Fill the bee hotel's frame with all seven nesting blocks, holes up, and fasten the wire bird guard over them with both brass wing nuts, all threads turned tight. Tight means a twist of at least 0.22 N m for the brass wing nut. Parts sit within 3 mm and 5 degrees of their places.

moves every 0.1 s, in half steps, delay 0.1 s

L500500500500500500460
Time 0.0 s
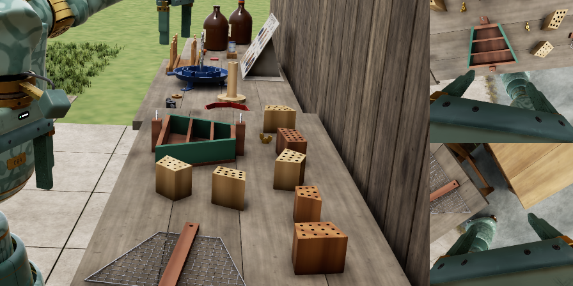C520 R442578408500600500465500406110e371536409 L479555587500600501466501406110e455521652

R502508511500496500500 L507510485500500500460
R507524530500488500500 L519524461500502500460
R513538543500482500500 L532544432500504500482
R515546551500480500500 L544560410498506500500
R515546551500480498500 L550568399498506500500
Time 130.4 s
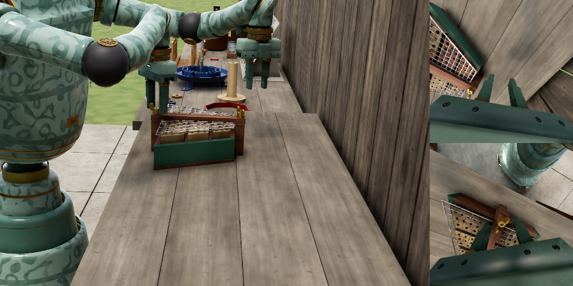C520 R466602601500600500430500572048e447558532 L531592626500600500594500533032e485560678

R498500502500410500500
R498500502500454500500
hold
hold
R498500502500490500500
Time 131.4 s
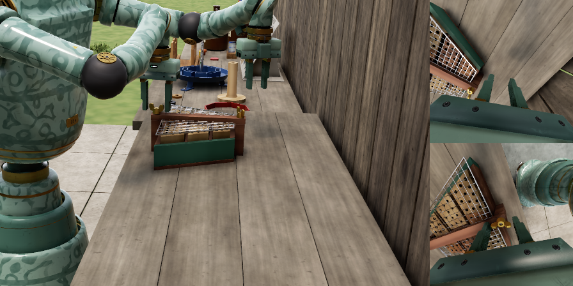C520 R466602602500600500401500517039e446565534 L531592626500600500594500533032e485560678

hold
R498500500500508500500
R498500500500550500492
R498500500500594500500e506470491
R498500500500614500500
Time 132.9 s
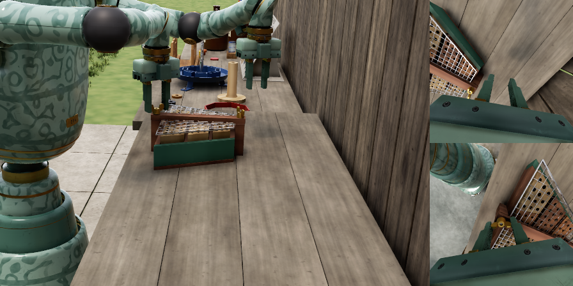C520 R466602601500600500586500551039e449541531 L531592626500600500594500533032e485560678

R499498504502618500500
R499498504502618500500
R500498502500618500500
R500498502500620500500
R500498502500620500500
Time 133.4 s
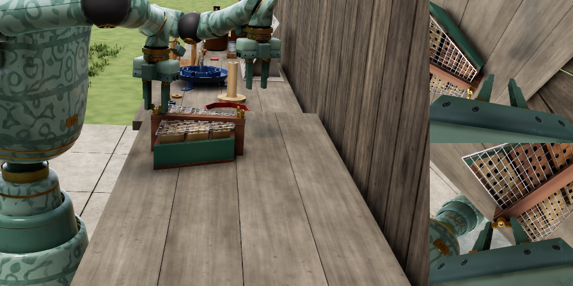C520 R465602601500600500585500447039e448529534 L531592626500600500594500533032e485560678

R500498502500618500500
R502498500500618500500
R502498500500618500500
R502498500500618498500
R502498500500620498500
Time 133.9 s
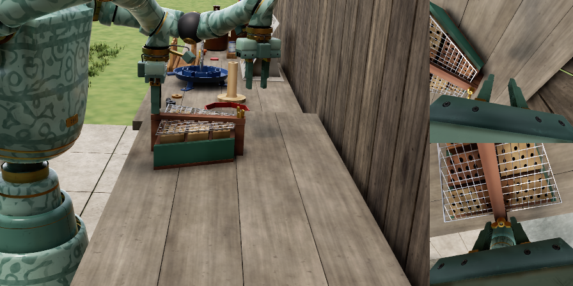C520 R465602601499600500492500400039e446517539 L531591626500600500594500533032e485560678

R502498498500612500500
R502498498500570500500
R502498498500526498510
R502498498498504498509
hold
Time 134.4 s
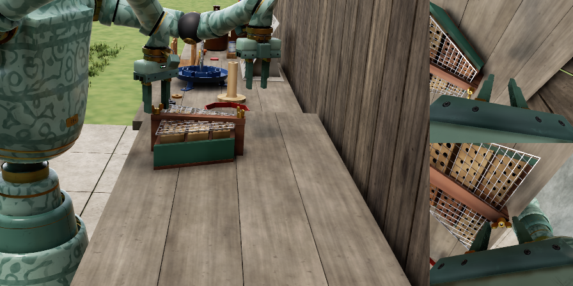C520 R466602601500600501433500426048e444508544 L531592626500600500594500533032e485560678

R498498500500498500500
R498498500500490500500
R498500500500452500500
R498500502500410500500
R498498500500388500500
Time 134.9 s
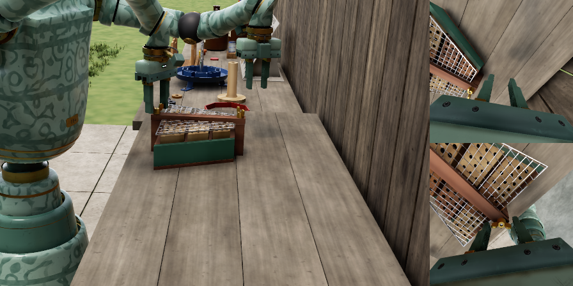C520 R466602601500600500452500412048e445510543 L531592626500600500594500533032e485560678

R500498500500384500500
R500500500498384500500
R500500500498384500500
R498500500500384500500
R498500500500384500500
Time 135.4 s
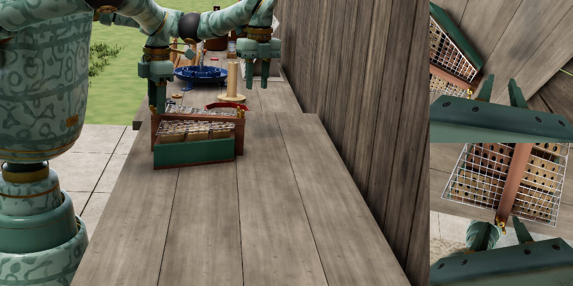C520 R466602601500600500554500416048e447522536 L531592626500600500594500533032e485560678

R498500502500384500500
R500500502498384500500
R500500500498384500500
R498500500500384500500e502550490
R498500500500384500500
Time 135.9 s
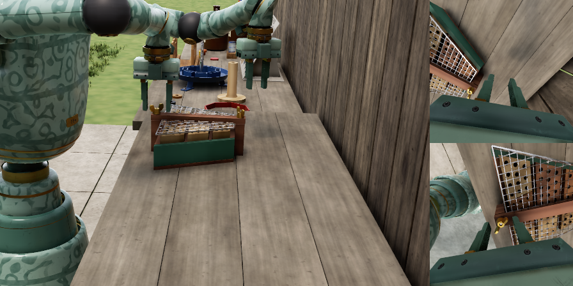C520 R466602601500600500600500508048e449533533 L531592626500600500594500533032e485560678

R498500500500384500500
R498500502500384500500
R498500502500386500500
R500500500500386500500
R500500500500384500500e498546502
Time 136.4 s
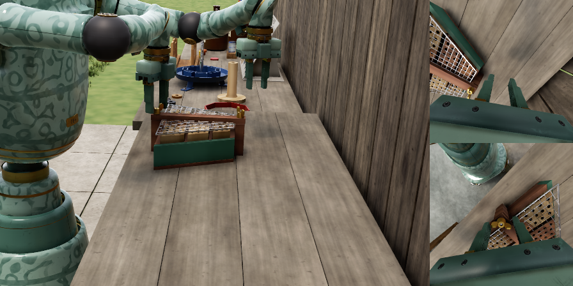C520 R466602601500600500541500591048e449545531 L531592626500600500594500533032e485560678

R498500500500384498500
R498500502500392498500
R498498500500432500500
R498498500500474500500
hold
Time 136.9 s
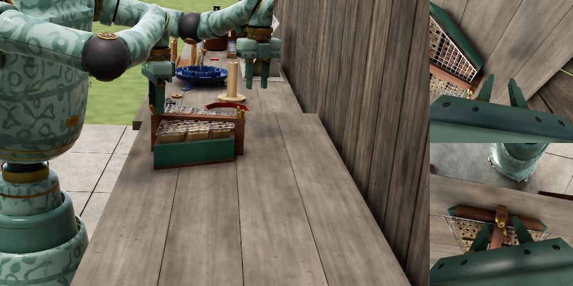C520 R466602601500600500459500591048e448555532 L531592626500600500594500533032e485560678

R500500500
hold
hold
R500498502500520500500
R502498502500536500500
R502498500500528500500
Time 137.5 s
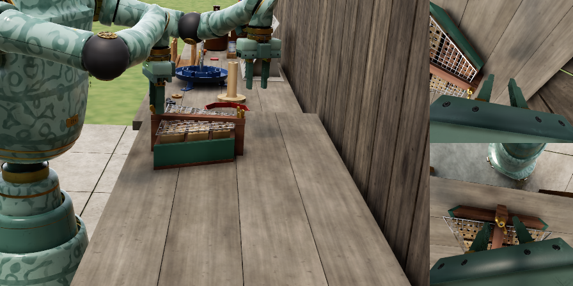C520 R466602602500600500468500595048e448554532 L531592626500600500594500533032e485560678

R500500500500510500460
R498500500500502500460
R498500500500500500467
hold
R498498500500506500500
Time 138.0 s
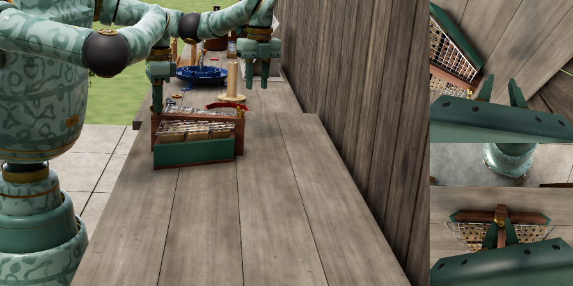C520 R466602602500600500476500597016e448553532 L531592626500600500594500533032e485560678

R498498500500546500500e502488500
R498498500500590500500
R498498502500610500500
R498498502500614500500
R498498502500614500500e502462502
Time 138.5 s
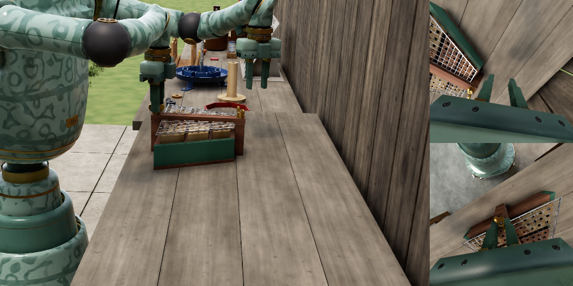C520 R466602601500600500539500592016e449548531 L531592626500600500594500533032e485560678

R498498502500614500500
R498498502500614500500
R497498504500614500500
R499498504500614500500
R500498502500614500500
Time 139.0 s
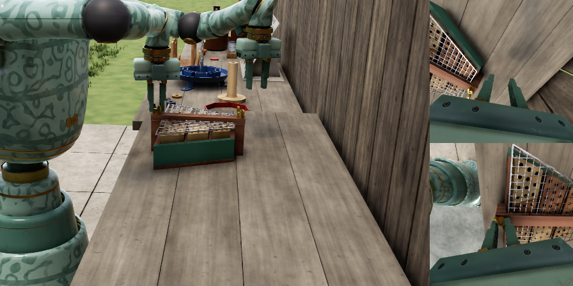C520 R466602601500600500599500511016e449536532 L531592626500600500594500533032e485560678

R500498502500616500500
R502498502500614498500
R502498500500614498500e496464511
R502498500500614498500
R504498501500614498500
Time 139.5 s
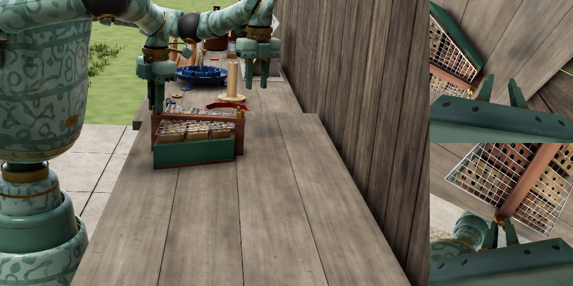C520 R465602601499600500559500419016e448525535 L530592626500600500594500533032e485560678

R504498499500614498500
R504498499500616498500
R504498499500616498500
R503498496500614498500
R503498496500608498500
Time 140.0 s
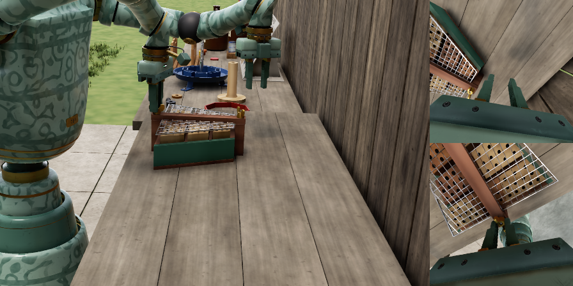C520 R465603602499600501459500409016e446514541 L531591626500600500594500533032e485560678

R503498496498570500500
R501498496498530500500
hold
hold
hold
R501498496498520500500
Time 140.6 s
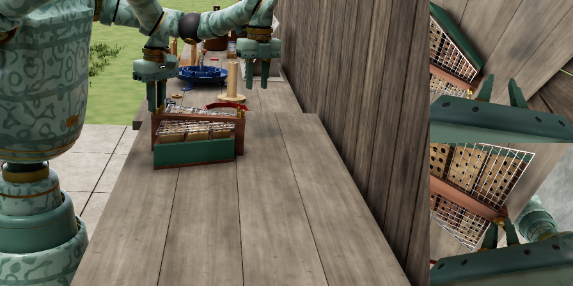C520 R465603602500600501427500432017e444508544 L531592626500600500594500533032e485560678

R501498496498534500500
R501498496498528500500
hold
hold
hold
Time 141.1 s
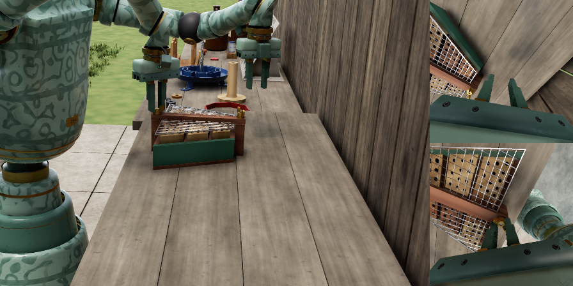C520 R466603601500600500417500444017e443506546 L531592626500600500594500533032e485560678

hold
hold
R498498500500518500500
R498498500500532500500
R498498500500528500500
